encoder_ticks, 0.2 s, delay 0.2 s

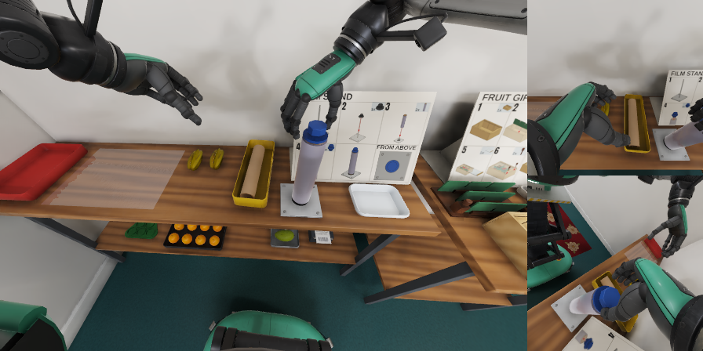R joints 120 33 -102 81 141 -79 -71, 505 -53 284, 2 0 -100, -42 91 -1, 63, tips 15 4 124, 21 81 126, 4 81 125, -13 82 122, -27 84 109. L joints 123 81 -93 131 78 -62 88, 498 189 328, 19 -55 -82, -94 -34 1, 80, tips 15 1 125, 21 -94 125, 4 -94 125, -12 -95 122, -27 -93 108. Torso joints 224. Base. Head 6 39. Camera 166 9 502, 66 8 -75, 11 -99 -2
3415,2428,889,2972,3653,1148,1235,63,15,4,124,21,81,126,4,81,125,-13,82,122,-27,84,109,3451,2964,984,3534,2936,1340,3051,80,15,1,125,21,-94,125,4,-94,125,-12,-95,122,-27,-93,108,224,0,0,2048,2118,2491

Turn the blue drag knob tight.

3416,2429,890,2975,3654,1149,1237,46,19,18,124,21,81,126,4,81,125,-13,82,122,-28,84,109,3451,2967,985,3536,2937,1340,3050,80,15,1,125,21,-94,125,4,-94,126,-12,-95,122,-28,-96,107,224,0,0,2048,2118,2491
